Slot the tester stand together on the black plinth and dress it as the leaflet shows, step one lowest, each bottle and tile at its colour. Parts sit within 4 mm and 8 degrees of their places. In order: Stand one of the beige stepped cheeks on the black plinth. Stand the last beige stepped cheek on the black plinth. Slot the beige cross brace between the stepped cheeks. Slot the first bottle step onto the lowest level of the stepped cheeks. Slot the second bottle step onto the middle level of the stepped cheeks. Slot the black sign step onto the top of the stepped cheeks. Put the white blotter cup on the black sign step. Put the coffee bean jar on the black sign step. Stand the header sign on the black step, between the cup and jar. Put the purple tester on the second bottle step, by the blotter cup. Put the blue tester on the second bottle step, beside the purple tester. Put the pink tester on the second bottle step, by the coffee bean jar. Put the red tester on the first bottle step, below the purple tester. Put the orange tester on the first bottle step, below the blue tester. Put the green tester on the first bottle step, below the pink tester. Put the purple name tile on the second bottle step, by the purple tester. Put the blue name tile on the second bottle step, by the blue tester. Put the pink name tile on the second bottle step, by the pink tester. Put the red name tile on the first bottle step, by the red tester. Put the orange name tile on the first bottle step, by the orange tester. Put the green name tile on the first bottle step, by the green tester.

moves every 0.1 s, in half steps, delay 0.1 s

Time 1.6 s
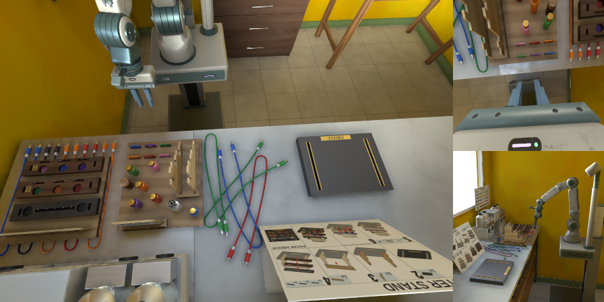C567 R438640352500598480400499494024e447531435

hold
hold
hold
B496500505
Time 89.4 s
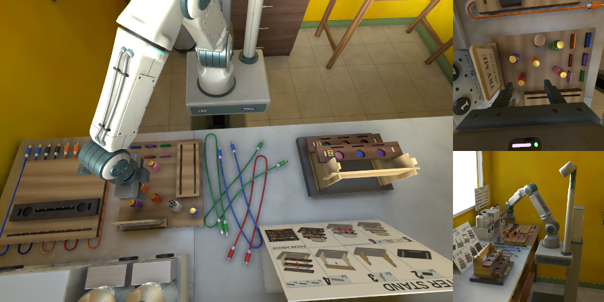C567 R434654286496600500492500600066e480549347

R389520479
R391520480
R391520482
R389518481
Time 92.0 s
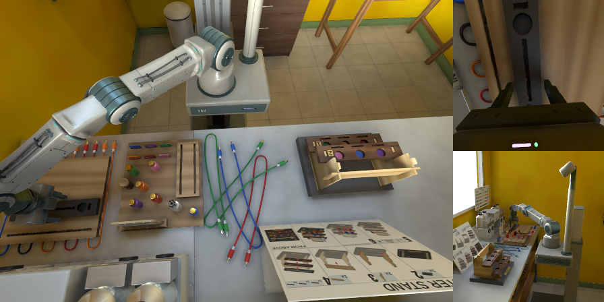C567 R364678273496600500492500600066e431607332

R501512498
hold
hold
R500500500498500499460
R500500500500500500460
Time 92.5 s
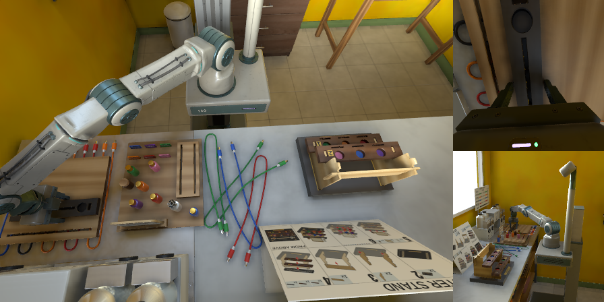C567 R364680273496600500492500600066e431608332

R499500502500500500460
R500500500500500500490
R500500500500500500490
R500500500500500500490
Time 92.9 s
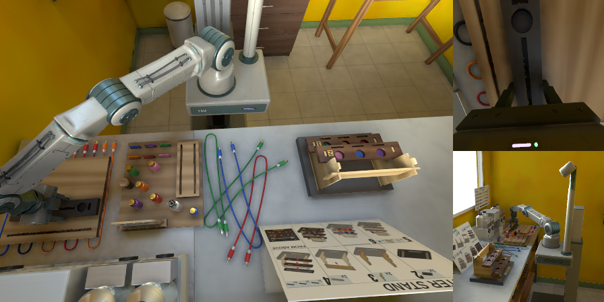C567 R364680273496600500492500600056e431608332

hold
hold
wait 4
R502500501
hold
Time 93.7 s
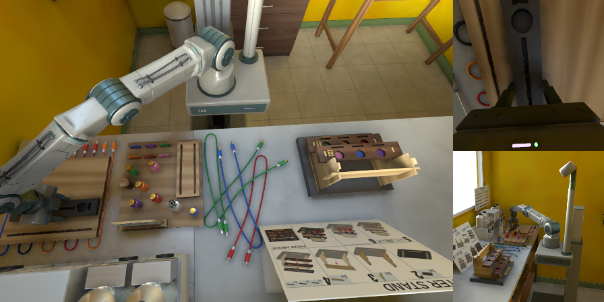C567 R364680273496600500492500600056e431608332

hold
hold
R504482499
R510464501
R536448504
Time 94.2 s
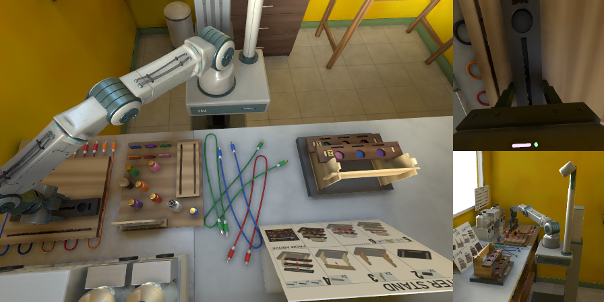C567 R365678273496600499492500600056e432604332

R564444510
R588442510
R598446515
R602450514
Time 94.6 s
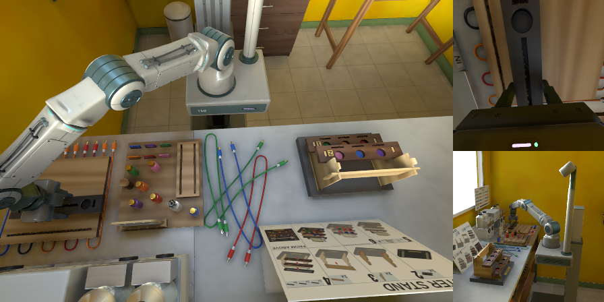C567 R379667275496600499492501600056e446581332

R604450515
R606454515
R606458515
R608464514
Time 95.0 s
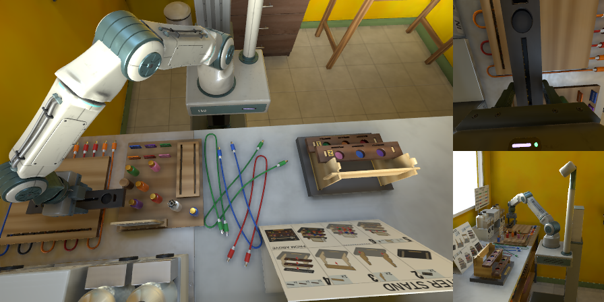C567 R401658278496600499492500600056e462564337

R611470513
R613476513
R612480515
R611482513
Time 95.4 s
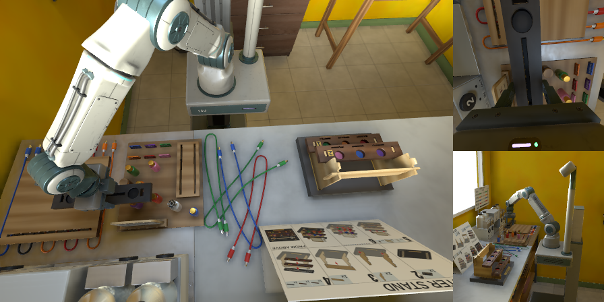C567 R424652281496600500492500600056e477552344

R613482513
R613484513
R615484514
R613484513
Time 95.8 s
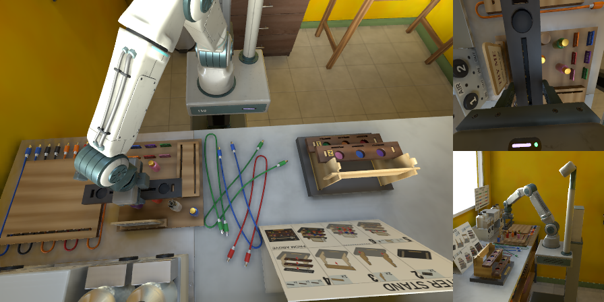C567 R448649283496600500492500600056e488545352

R613482513
R613482513
R613484513
R613484513
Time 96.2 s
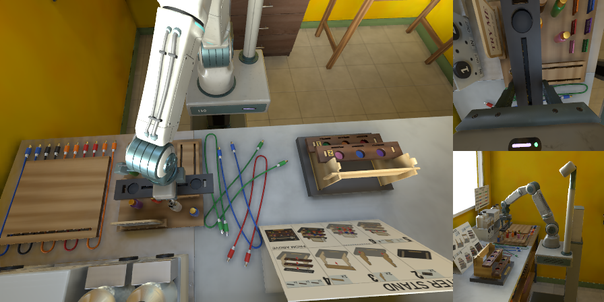C567 R471645286496600500492500600056e497541360

R613484513500502500500
R613484513
R613484513
R613484513
